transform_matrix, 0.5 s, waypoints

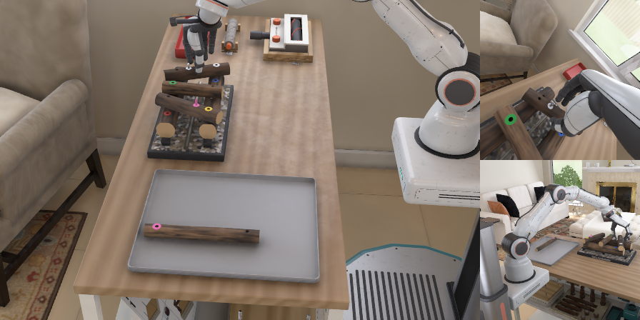R 774 -319 153, 1 -1 -100, 38 -92 1, 45, tips 21 33 177, 30 99 178, 5 99 178, -18 100 172, -39 103 155. Base. Camera 516 1390 1072, 5 -80 -60, -100 -8 2
matrix: 0.923 0.385 0.011 0.774 0.385 -0.923 -0.010 -0.319 0.006 0.014 -1.000 0.153; gripper: 0.045; thumb: 0.021 0.033 0.177; index: 0.030 0.099 0.178; middle: 0.005 0.099 0.178; ring: -0.018 0.100 0.172; little: -0.039 0.103 0.155
base: 0.000 0.000 0.000

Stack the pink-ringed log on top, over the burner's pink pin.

matrix: 0.945 0.326 0.008 0.759 0.326 -0.945 -0.010 -0.223 0.004 0.012 -1.000 0.204; middle: 0.005 0.100 0.178
